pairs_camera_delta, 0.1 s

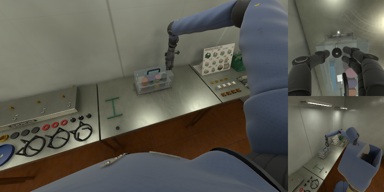R 237 -295 1032, 0 59 81, 14 80 -58, 36, tips 0 -30 176, 15 29 178, -15 28 178. Base. Head -2 54. Camera 884, 0 -58 -81

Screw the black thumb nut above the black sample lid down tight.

position x=-1 y=+0 z=+0 rotation rx=-0.1 ry=-15.8 rz=-21.9 grip=+1 thumb thumb_x=+0 thumb_y=+1 thumb_z=+0 index index_x=+0 index_y=+0 index_z=+0 middle middle_x=+0 middle_y=+0 middle_z=+0 | base forward=+0 left=+0 turn_left=+0.0 | head pan=-0.1 tilt=+0.0
